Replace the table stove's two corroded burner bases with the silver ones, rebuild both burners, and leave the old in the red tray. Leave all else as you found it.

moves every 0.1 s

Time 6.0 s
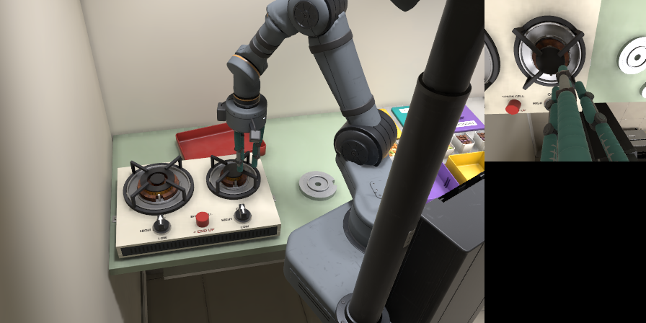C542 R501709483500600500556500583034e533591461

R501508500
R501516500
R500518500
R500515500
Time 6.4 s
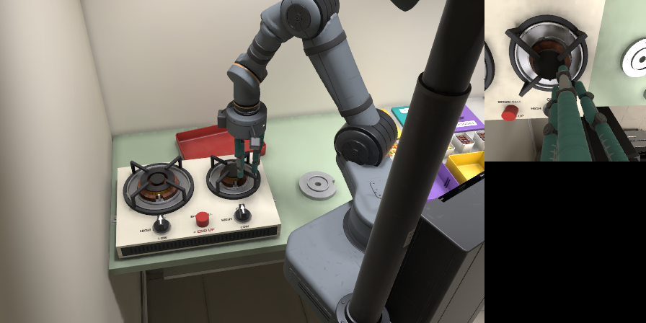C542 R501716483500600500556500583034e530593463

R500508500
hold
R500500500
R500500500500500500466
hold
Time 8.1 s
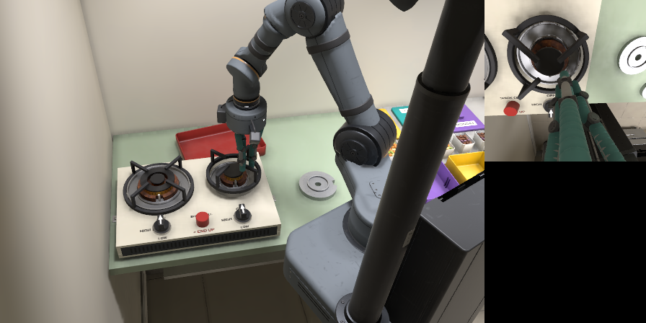C542 R501709483501600500556500583015e533590461

R514472512
R523486521
R532497529
R537500534
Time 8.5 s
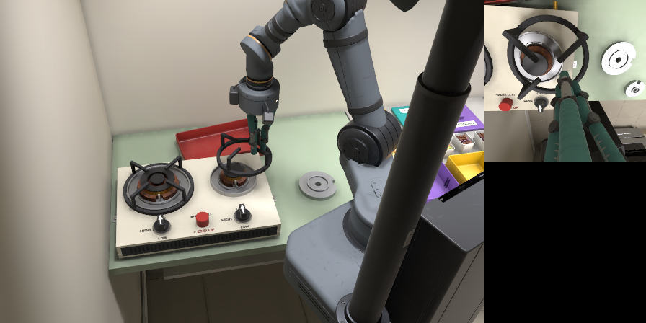C542 R511702492500600500556500583015e543588462

R539503535
R539505534
R538511534
R537516533
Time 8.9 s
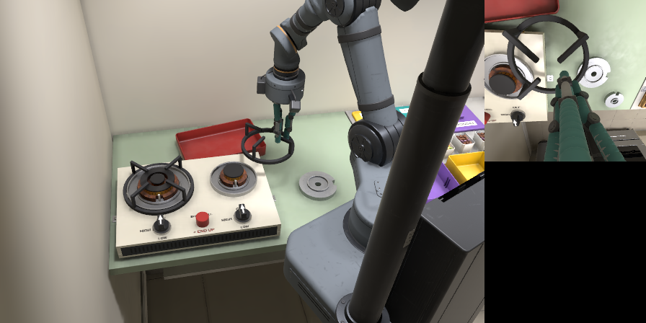C542 R528705507500600499556501583015e551591472

R536518533501500500500
R535519531
R534522530
R531527527
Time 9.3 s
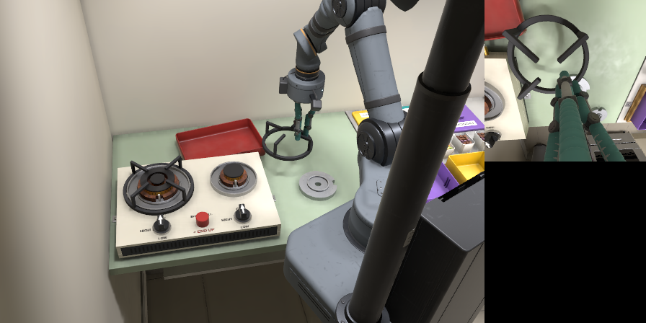C542 R543715521501600499556501583015e558598484

R523533521
R514535513
R507527506
R501517502
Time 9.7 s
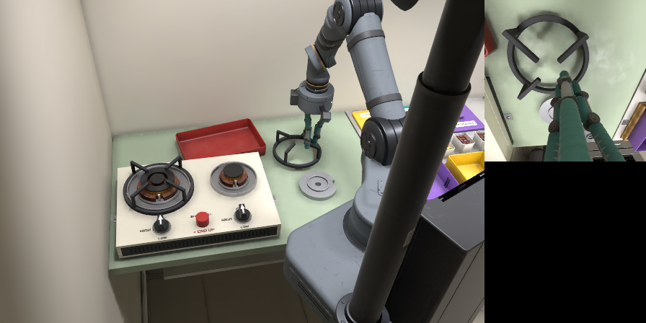C542 R551730528501600499556500583015e561609495

R499506500
hold
hold
hold
R499500499500500500519
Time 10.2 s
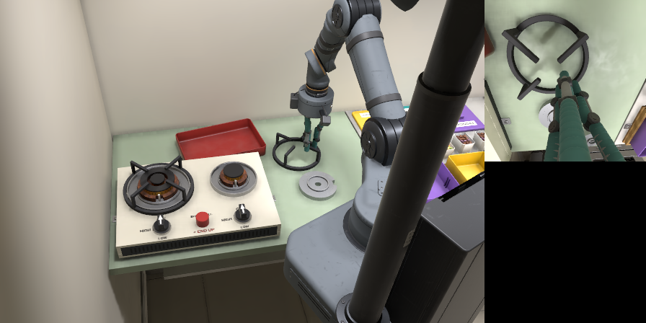C542 R551732528500600500556500583015e561610495

hold
hold
hold
hold
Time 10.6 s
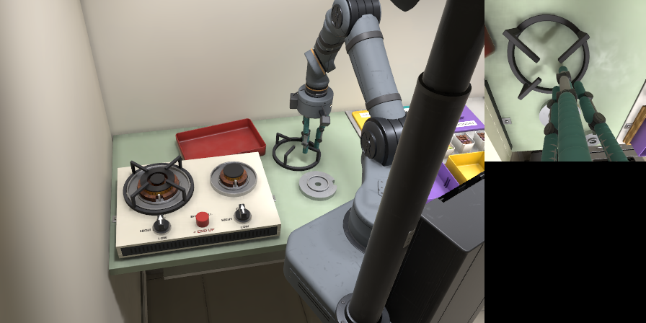C542 R550732528500600500556500583034e560610495

hold
hold
hold
R499489500
R497479498500500500535
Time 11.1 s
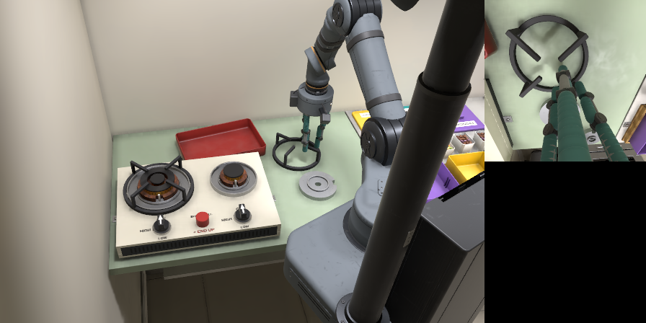C542 R550730528500600500556500583034e561609495

R489477491500501500500
R479480485500502500500
R467484479500504500500
R460488473499506500500
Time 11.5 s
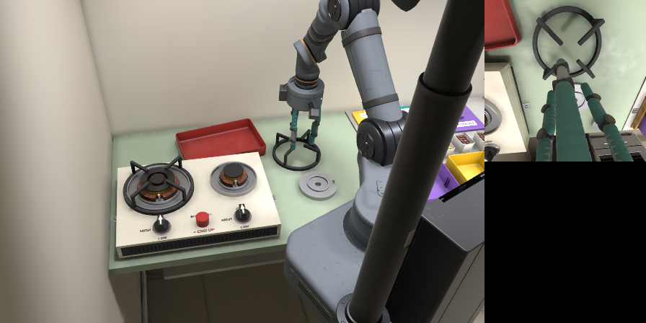C542 R539720520500600501560500580062e556601487

R457490471499506500500
R457490471500506500500
R456490470500506500500e476493479
R457490471499506500500
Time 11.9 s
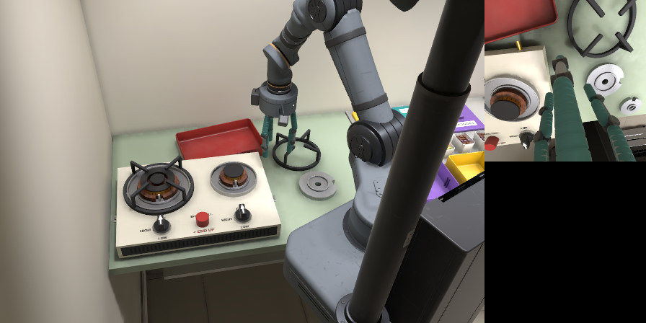C542 R520716507501600501567499574069e544597478

R458491471499507501500
R456492471499507501500
R457494471499506500500
R458495472500505500500
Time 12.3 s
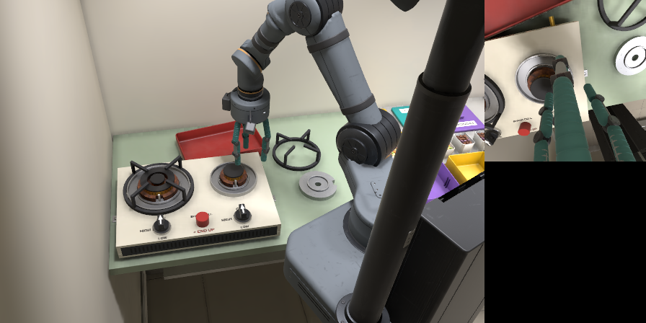C542 R501713494501600500574500567069e533595469

R466497477
R477498484
R489499492499500501500
R497500498
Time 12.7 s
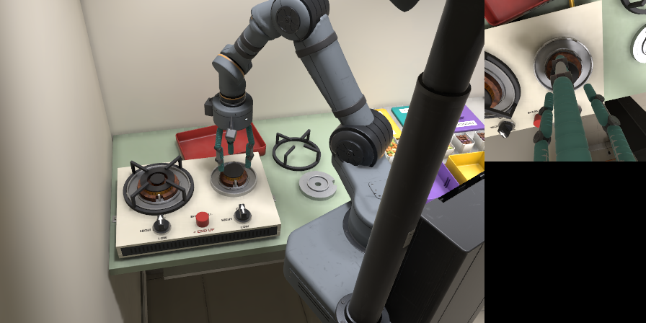C542 R493712488500600500575500566069e526595465

hold
hold
R500509500
R500517500
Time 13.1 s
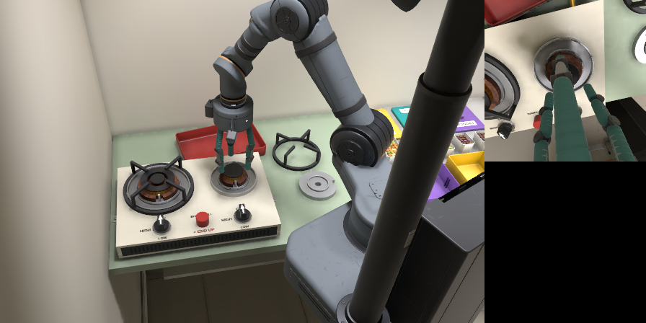C542 R493714487500600500575500566069e525595465

R500518500
R500515500
R500509500
hold
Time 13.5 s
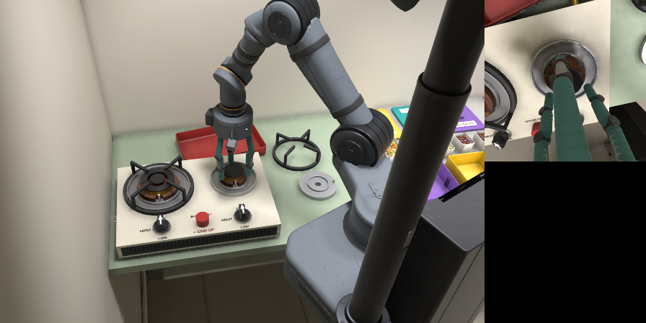C542 R493720488500600500575500566069e522599468

hold
R500499500500500500460
R500500500500500500460
R500500500500500500460
R500500500500500500460
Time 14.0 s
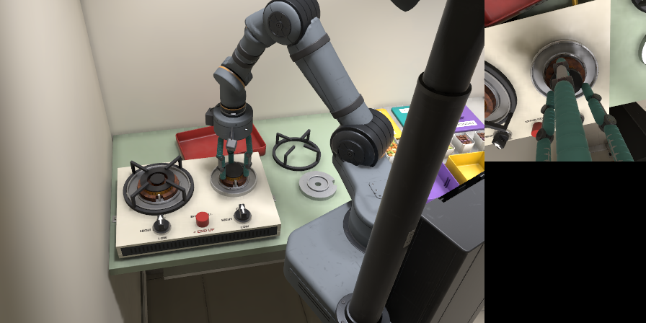C542 R493720488500600500575500566057e522599468

R500500500500500500460
R500500500500500500490
R500500500500500500490
R500500500500500500490
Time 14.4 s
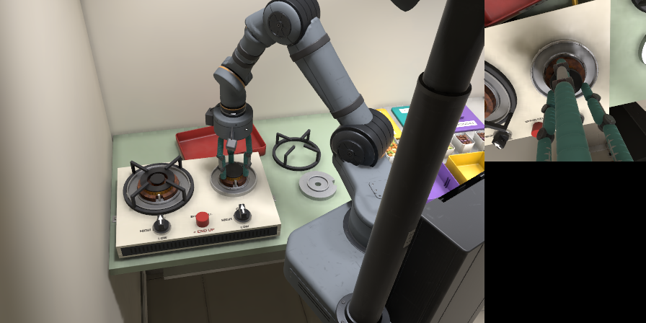C542 R493720488500600500575500566056e522599468

hold
hold
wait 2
R499491498
R496483495
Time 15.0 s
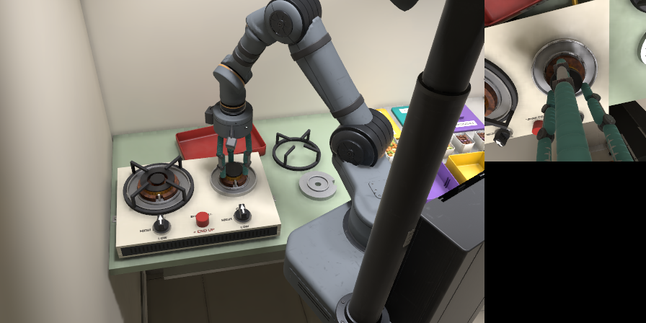C542 R492717487500600500575500566056e523598467

R490484487
R483490479
R475498470
R470503464
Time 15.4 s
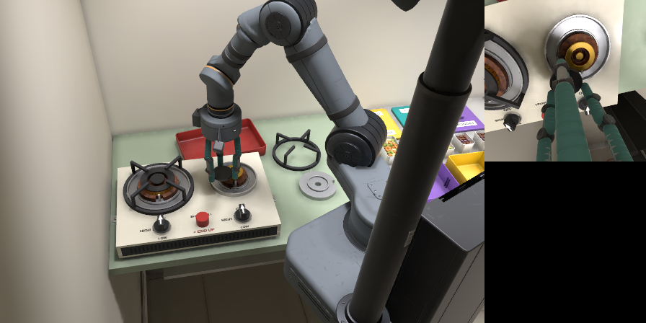C542 R484714476500600500575500566056e520595460

R472507465
R477511471
R485520482
R492527492
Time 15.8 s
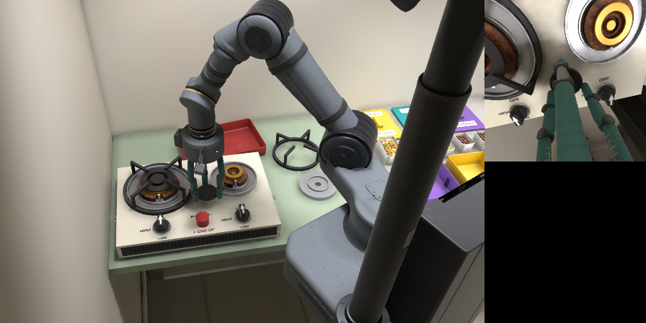C542 R475721465501600500575500566056e509599454

R497524498
R500516500
R501507500
hold
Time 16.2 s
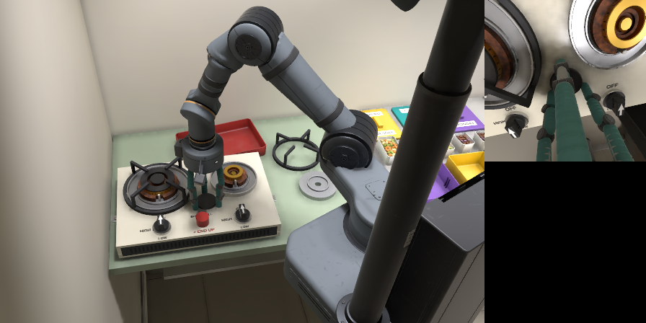C542 R475727465500600500575500566056e505603455

hold
R500500500500500500513
hold
hold
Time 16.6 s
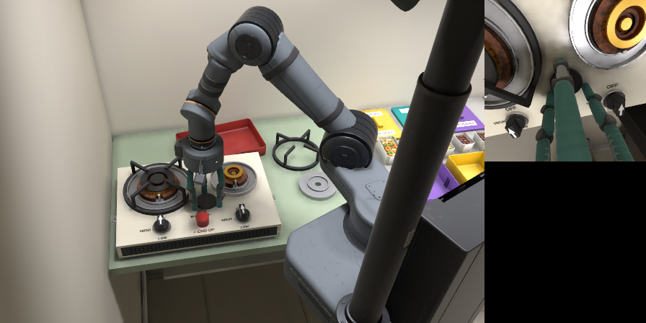C542 R475727465500600500575500566064e505603455

hold
hold
hold
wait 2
R500490500
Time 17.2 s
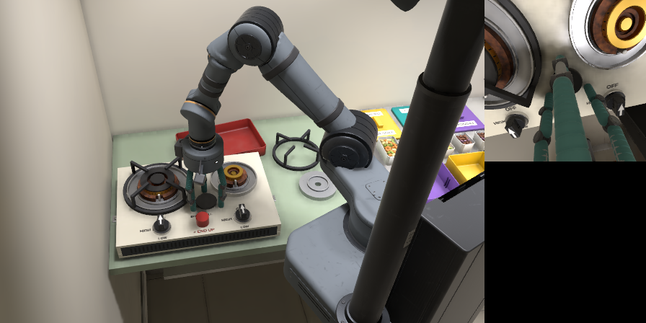C542 R475727465500600500575500566069e505603455

R501480501500500500496
R504475504
R508475510
R517482521
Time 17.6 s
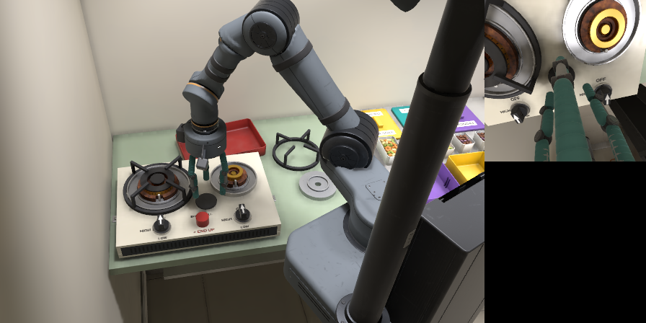C542 R477716468499600500575501566065e512597455

R525491530
R530496536
R529497536
R524497529
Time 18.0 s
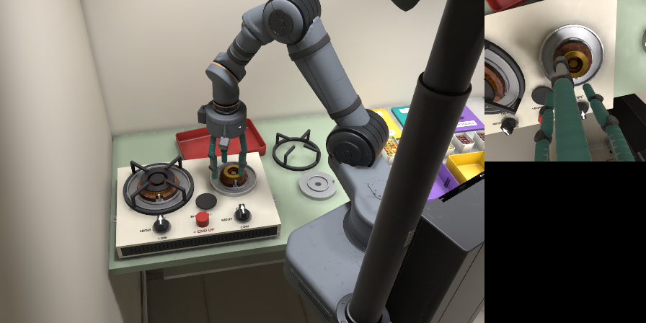C542 R490714484499600499575501566065e522595463

R516498520
R508499510
R502500503
hold
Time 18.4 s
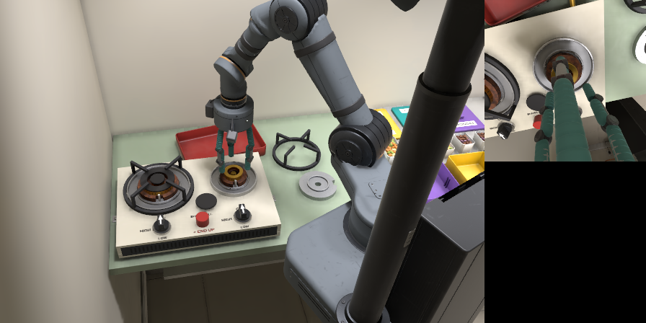C542 R493714488500600499575501566065e525595465

hold
R500509500
R500517500
R500519500
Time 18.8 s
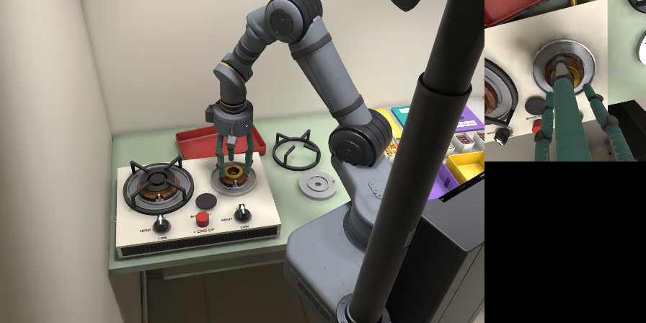C542 R493718488500600499575500566065e523597467

R500516500501500500500
R500509500
hold
hold
R500499500500500500460
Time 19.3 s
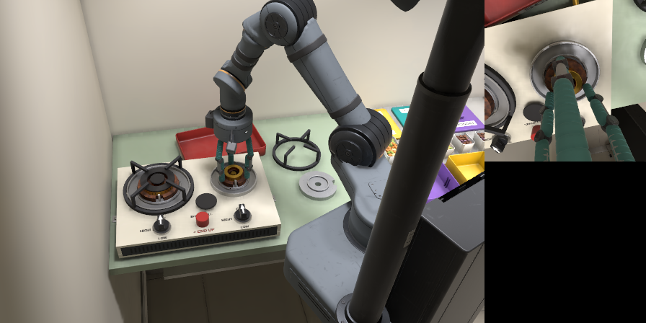C542 R493722488500600500575500566065e521599468

R500500500500500500460
R500500500500500500460
R500500500500500500460
R500500500500500500460
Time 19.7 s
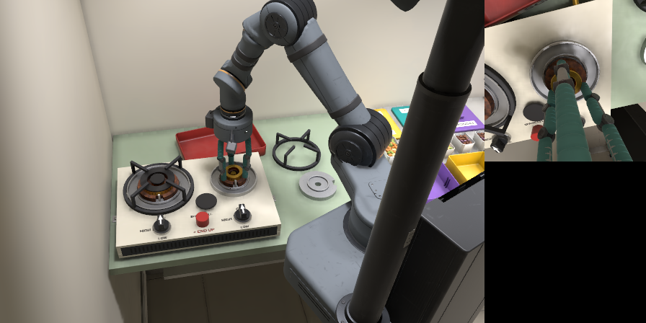C542 R493722488500600500575500566053e521599468

R500500500500500500490
R500500500500500500490
R500500500500500500490
hold
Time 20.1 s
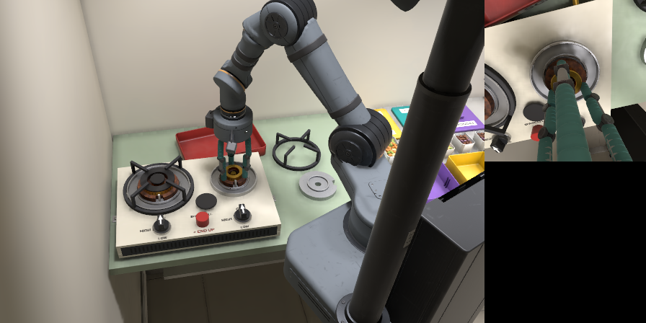C542 R493722488500600500575500566052e521599468

hold
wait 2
R502490500
R505480499
R515482498
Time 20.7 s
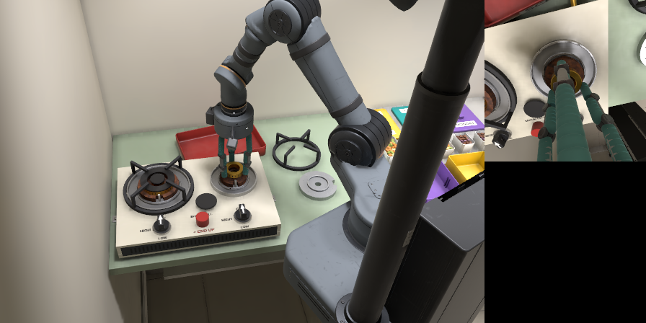C542 R494717488500600500575500566052e524597466

R527490497
R540499496
R550506495
R552512494
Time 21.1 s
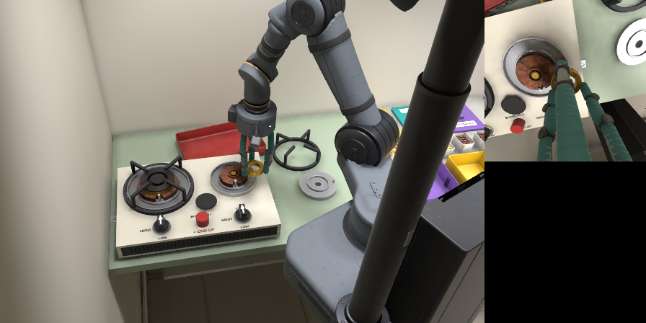C542 R510716486499600501575500566052e535592466

R550517494e523504510
R545525494499500499500e520512514
R539532495e515521517
R526538497e502529521
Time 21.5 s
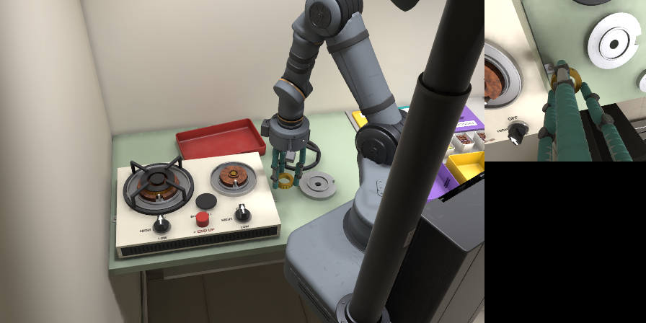C542 R530727484500600500575500566052e543597472

R514541499
R505533500
R501519500
R500508499
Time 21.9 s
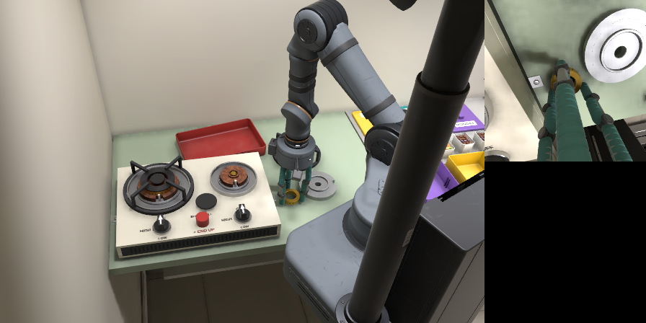C542 R534742484500600500575500566052e539609479

Re509504492
Re510502491
Re510501491
hold
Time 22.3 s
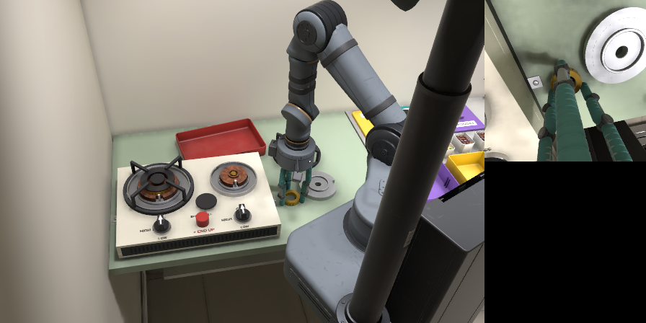C542 R534742484500600500576500566052e539609479

hold
R500501500500500500513
hold
hold
